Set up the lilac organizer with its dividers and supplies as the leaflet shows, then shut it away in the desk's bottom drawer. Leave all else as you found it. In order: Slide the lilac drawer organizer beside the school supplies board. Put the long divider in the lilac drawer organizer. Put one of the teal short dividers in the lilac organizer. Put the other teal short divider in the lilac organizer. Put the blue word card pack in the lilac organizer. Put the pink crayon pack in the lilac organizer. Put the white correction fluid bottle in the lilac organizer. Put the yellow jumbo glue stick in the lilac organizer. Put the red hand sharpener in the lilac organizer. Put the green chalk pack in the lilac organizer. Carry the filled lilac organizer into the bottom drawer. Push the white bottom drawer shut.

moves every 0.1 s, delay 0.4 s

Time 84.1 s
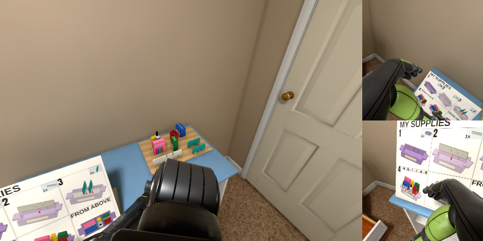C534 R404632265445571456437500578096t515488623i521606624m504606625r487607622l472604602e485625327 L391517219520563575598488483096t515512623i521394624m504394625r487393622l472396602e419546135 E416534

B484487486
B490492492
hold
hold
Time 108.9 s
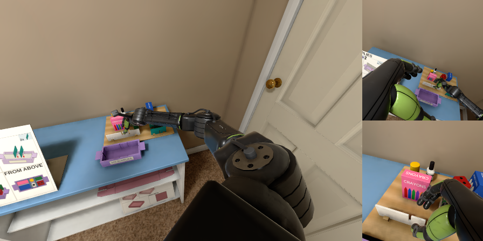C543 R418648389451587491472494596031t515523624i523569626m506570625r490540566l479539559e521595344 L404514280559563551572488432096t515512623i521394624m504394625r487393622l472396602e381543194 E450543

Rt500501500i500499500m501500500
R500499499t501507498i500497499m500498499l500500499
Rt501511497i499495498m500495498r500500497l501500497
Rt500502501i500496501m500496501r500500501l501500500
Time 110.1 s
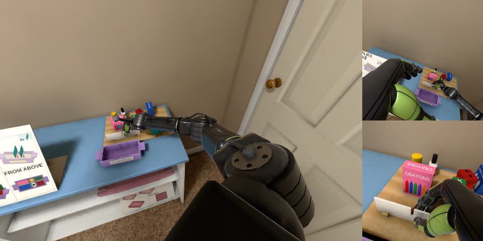C543 R417654389451587491473494596007t515535625i524556626m507557625r490540566l478539559e518598342 L404514280559563551572488432096t515512623i521394624m504394625r487393622l472396602e381543194 E450543

Rt501514495i498495497m499495497r500500497l501500497
R500497499t502515494i498493497m499494497
R500490499m500493497r500500497l501500497
R501481497t502513495i499492497r500500497l501500497
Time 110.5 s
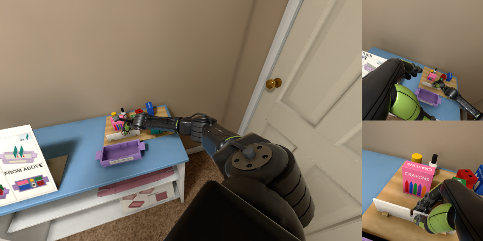C542 R417654389451587491473494596001t515537625i524553626m507554625r490540566l478539559e518598342 L404514280559563551572488432096t515512623i521394624m504394625r487393622l472396602e381543195 E450543

R502471487500501499500e510490507
R504465477r500500497l500500498e514489508
R506470465501501499500
R507479456500501498500r499500497l500501498
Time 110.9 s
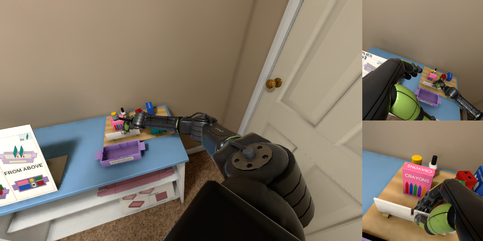C543 R417653389451587491473494596000t515539624i523554625m506554625r491540563l479539556e519597342 L404514280559563551572488432096t515512623i521394624m504394625r487393622l472396602e381543194 E450543

R507489453500501498500
R507497456500501498500
R505507469r500501499l500501499
R503511484500500499500
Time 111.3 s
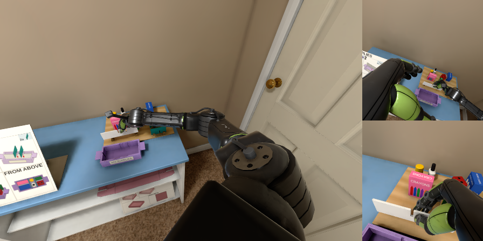C543 R419639378452587493474494596000t515539624i525553625m507554625r491540559l479539553e525594345 L404514280559563551572488432096t515512623i521394624m504394625r487393622l472396602e381543195 E450543

R502508494
Rr500501499l500501499
hold
hold
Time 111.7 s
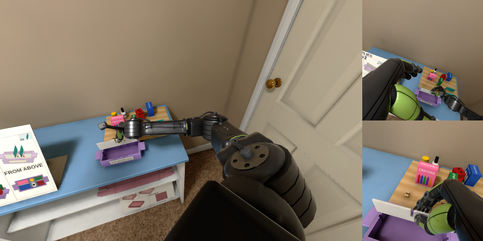C542 R421640363454588494476494597000t515539624i525553625m507554625r490540558l479540552e528597344 L404514281559562551572488432096t515512623i521394624m504394625r487393622l472396602e381543195 E450543

R501501500499502499500r500502499
R501503501499504499500
R500504501
R501505499
R501504499
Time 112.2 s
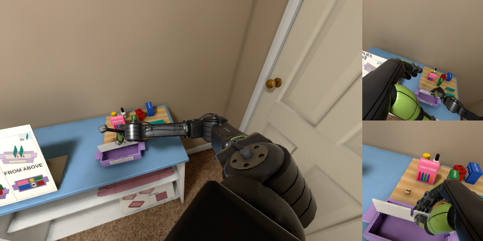C542 R422641362454589494476494597000t515539624i525553625m507554625r490541557l478542551e528598343 L404514281559563551572488432096t515512623i521394624m504394625r487393622l472396602e381543195 E450543

R501503499
R500503499
R500503499
R500502499e497498501
